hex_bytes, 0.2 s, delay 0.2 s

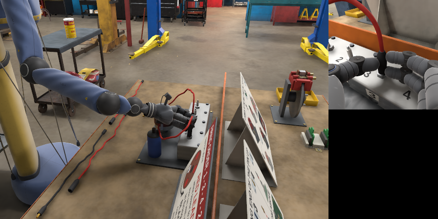R 115 567 960, 91 35 24, 24 3 -97, 9, tips 0 -18 160, 15 13 160, -15 14 161. Base. Camera 686, 0 48 88, 100 1 0

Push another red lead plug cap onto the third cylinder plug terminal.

85C8057E8800800800FFF8007B983880083182780083582B800800800
